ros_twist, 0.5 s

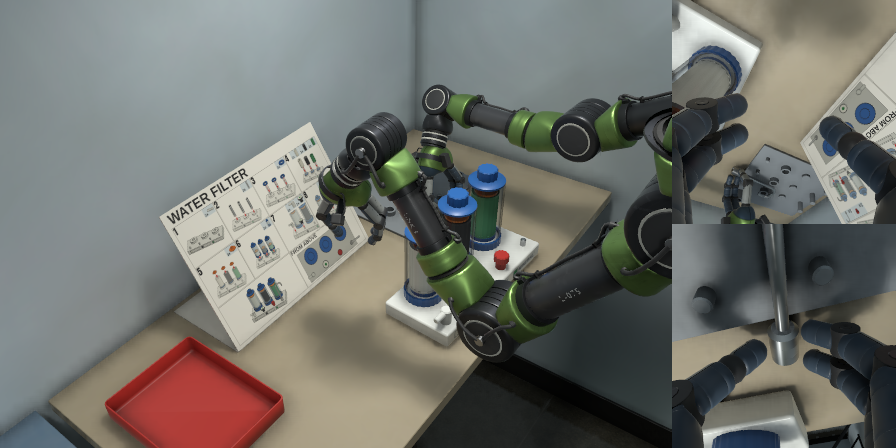R 675 -164 828, -35 -2 -94, -10 -99 6, 24, tips 0 -21 144, 12 20 146, -12 20 146. L 611 227 1015, 4 -21 -98, 90 43 -6, 49, tips 0 34 146, 12 -33 146, -12 -32 147. Base. Camera -61 941 1774, 57 -56 -60, -73 -68 -6

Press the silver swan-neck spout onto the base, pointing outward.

right_twist: {linear: {x: -0.003, y: -0.001, z: -0.010}, angular: {x: 0.00, y: 0.00, z: 0.00}}
right_gripper: {position: 0.029}
right_thumb: {thumb_x: 0.000, thumb_y: 0.004, thumb_z: 0.000}
right_index: {index_x: 0.000, index_y: -0.005, index_z: -0.001}
right_middle: {middle_x: 0.000, middle_y: -0.004, middle_z: 0.000}
left_twist: {linear: {x: 0.000, y: 0.000, z: 0.000}, angular: {x: 0.00, y: 0.00, z: 0.00}}
left_gripper: {position: 0.050}
left_thumb: {thumb_x: 0.000, thumb_y: 0.000, thumb_z: 0.000}
left_index: {index_x: 0.000, index_y: 0.000, index_z: 0.000}
left_middle: {middle_x: 0.000, middle_y: 0.000, middle_z: 0.000}
cmd_vel: {linear: {x: 0.000, y: 0.000}, angular: {z: 0.000}}
